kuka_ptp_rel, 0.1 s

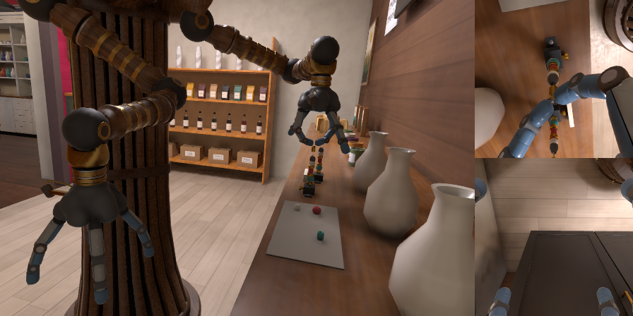R joints -69 57 107 106 127 85 47, 571 -165 902, 0 0 -100, 0 100 0, 195, tips 0 -110 179, 109 0 179, 0 109 179, -109 0 179. L joints 86 72 -93 120 73 -97 114, 521 471 1110, 0 0 -100, -17 -99 0, 8, tips 0 14 163, 145 0 158, 0 -14 163, -146 0 157. Torso joints 522. Base. Camera 1189 -190 1273, -84 49 -23, 49 87 5

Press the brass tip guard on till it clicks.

L: GRIP(0.0)
L: SET_thumb({thumb_x 0.0, thumb_y -1.6, thumb_z -0.1})
L: SET_middle({middle_x 0.0, middle_y 1.7, middle_z 0.1})
